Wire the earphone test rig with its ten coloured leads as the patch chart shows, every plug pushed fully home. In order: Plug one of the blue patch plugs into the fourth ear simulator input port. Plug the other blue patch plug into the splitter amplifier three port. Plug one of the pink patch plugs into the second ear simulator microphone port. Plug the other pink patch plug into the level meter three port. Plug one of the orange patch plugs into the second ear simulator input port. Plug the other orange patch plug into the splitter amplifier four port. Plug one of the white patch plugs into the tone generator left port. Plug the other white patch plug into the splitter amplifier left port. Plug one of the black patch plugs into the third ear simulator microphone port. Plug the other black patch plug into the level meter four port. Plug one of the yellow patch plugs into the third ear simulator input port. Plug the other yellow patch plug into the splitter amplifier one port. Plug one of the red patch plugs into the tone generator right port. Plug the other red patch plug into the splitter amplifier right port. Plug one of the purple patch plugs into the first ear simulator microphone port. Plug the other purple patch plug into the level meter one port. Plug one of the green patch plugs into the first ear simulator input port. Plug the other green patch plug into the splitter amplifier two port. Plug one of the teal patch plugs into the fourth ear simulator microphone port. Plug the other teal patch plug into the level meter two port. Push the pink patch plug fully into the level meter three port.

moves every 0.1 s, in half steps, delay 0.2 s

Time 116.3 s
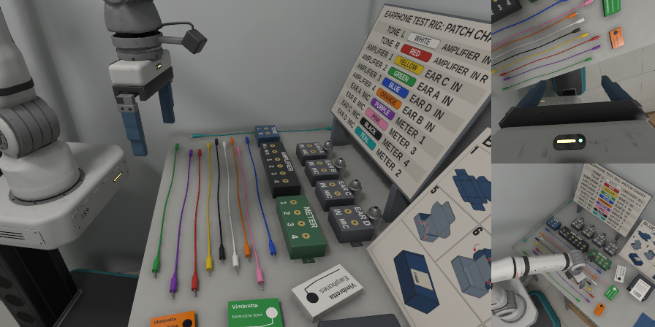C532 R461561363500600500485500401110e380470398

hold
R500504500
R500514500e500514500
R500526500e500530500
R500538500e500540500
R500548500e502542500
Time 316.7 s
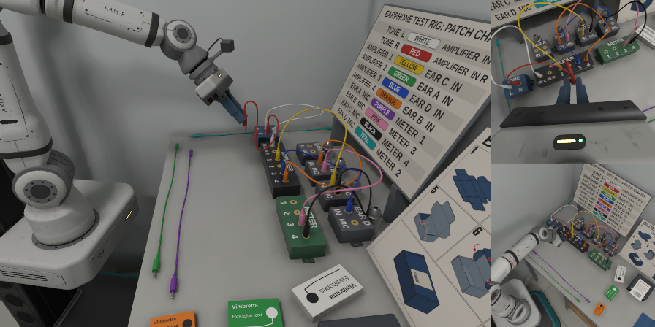C532 R496579421561578484475500403010e376506400

R490496481500516500500
R494498491500508500500
hold
hold
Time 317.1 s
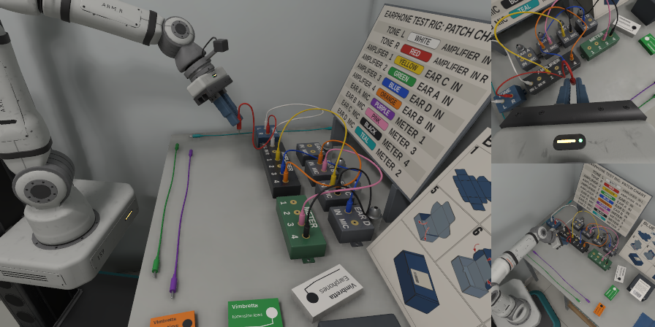C532 R493578415558578475460500408010e375506400

hold
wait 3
R500512478500494500500
R500526455500488500500
R498536435500484500500
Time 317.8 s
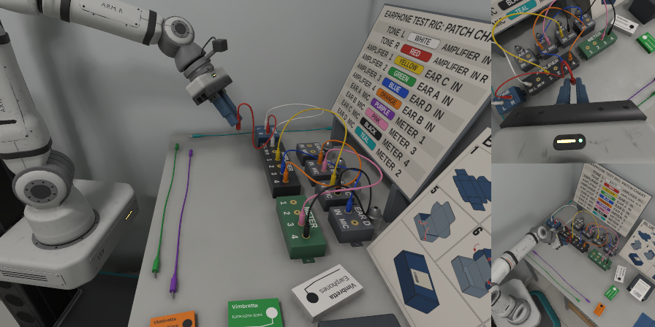C532 R493578415558578475460500409010e375506400

R498542425500480500500
R499544419500480500500
R500542423500480500500
R502536433498482500500
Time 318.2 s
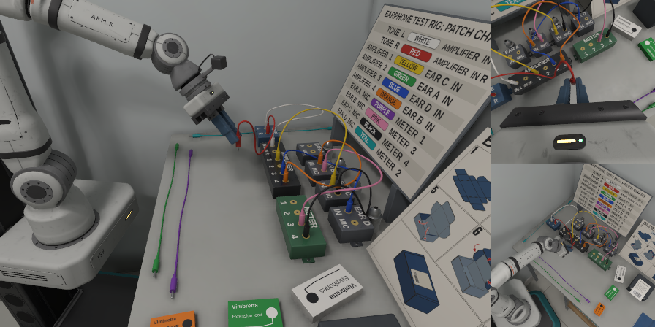C532 R493585403560578482471500404010e372506399

R503532440498484500500
R504530446500486500500
R506528446500486500500
R505524452498486500500
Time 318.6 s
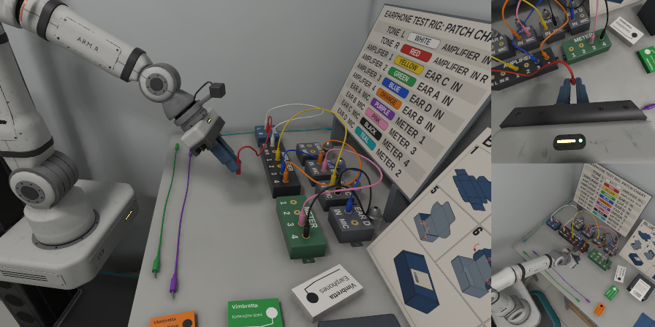C532 R494593387562578490484500401010e374506400

R503520463498490498500
R502510479500494498500
R501502494500498500500
R500500500
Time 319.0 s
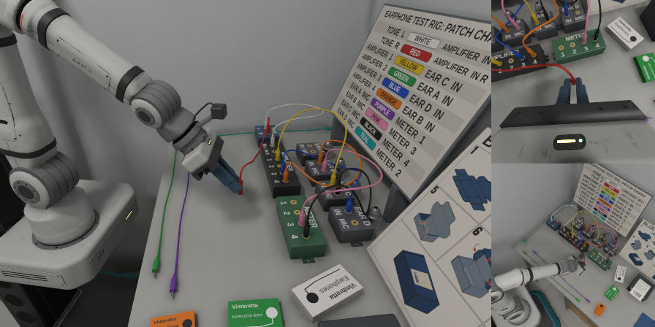C532 R495599377563577495493500400010e380506399

hold
hold
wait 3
R498508521500506500500
R498514541500514502500
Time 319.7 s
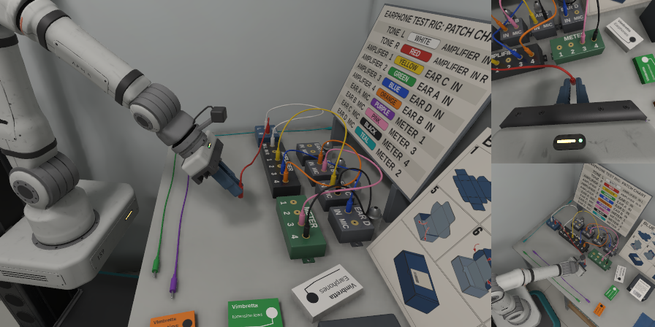C532 R495599376563577496493500400010e380506399

R497514547500516500500
R498514543500514500500
R498512543500514500500
R498514543500514500500
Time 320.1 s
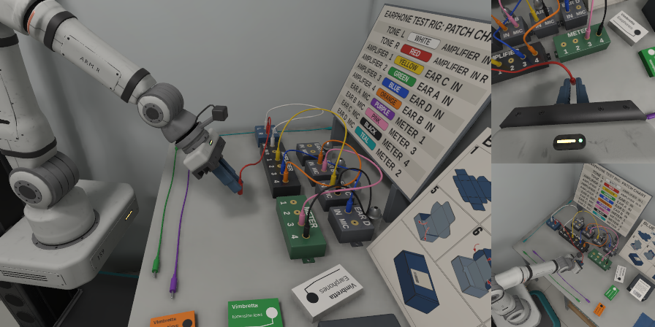C532 R495602383562578491486500401010e380506399

R496512543502514498500
R492510542502514500500
R490508543500514500500
R488510543500516500500
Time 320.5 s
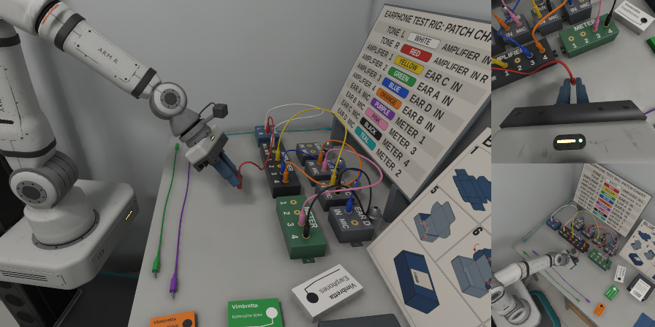C532 R494605393561578485476500403010e381506400

R475508553500520500500
R462506566502526500500
R453502574502526498500
R453498576500524500500
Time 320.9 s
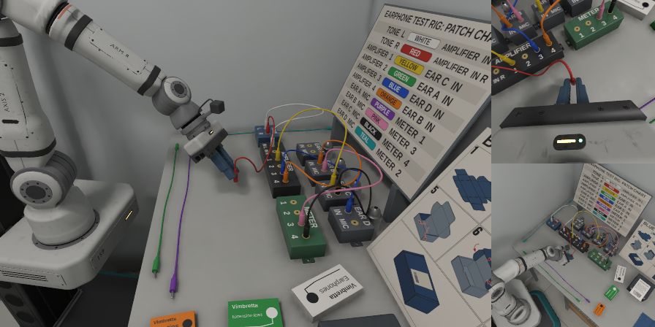C532 R489607405558578476462499408010e381506401

R468492579
R490488585502502502500
R510486586502492502500
R523484581502486500500
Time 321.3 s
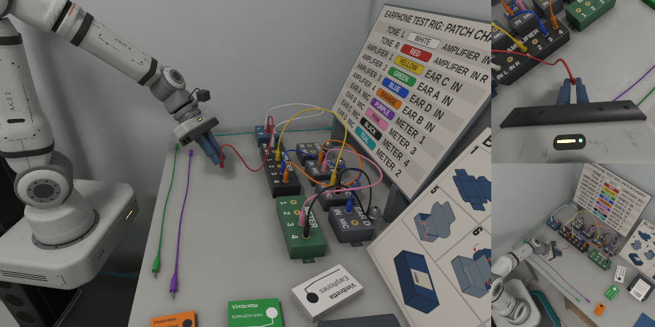C532 R481606422555577468450499413010e383506404

R527486566500484500500
R519488549500488500500
R511492526502492500500
R504498509
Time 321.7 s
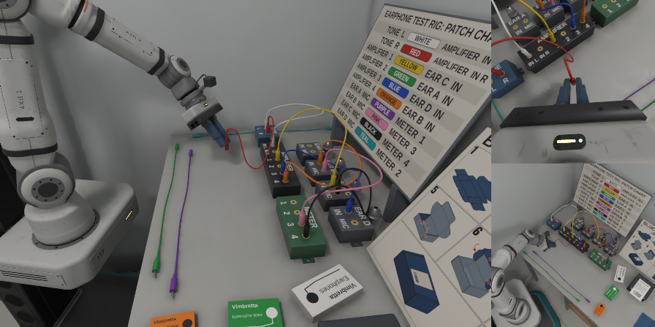C532 R484603436557577472457500410010e386507407

hold
hold
hold
hold
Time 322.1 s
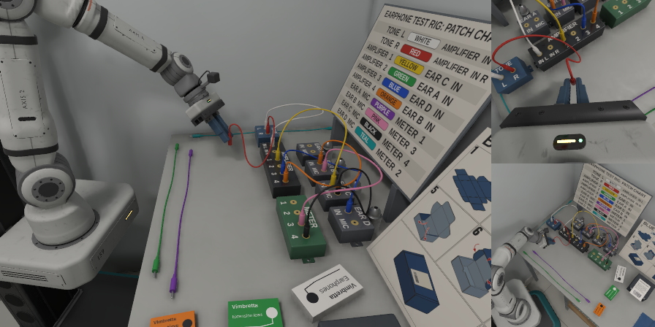C532 R486602440558578475460500408010e387507408

hold
R518498499500494500500
R539496501500484500500
R560494503500476500500
R572492503500470500500
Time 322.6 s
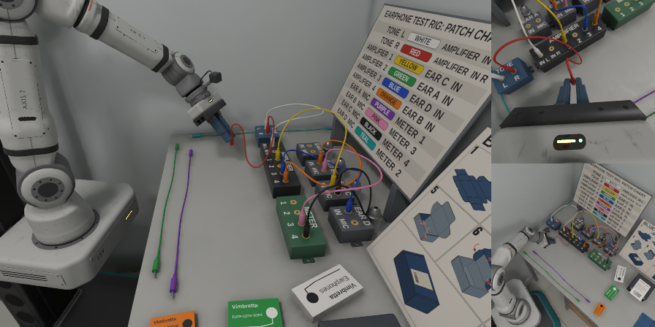C532 R488602440559578477463500407010e388507408

R578494502500466500500
R576496502500466498500
R568500504500470498500
R560504505500476500500
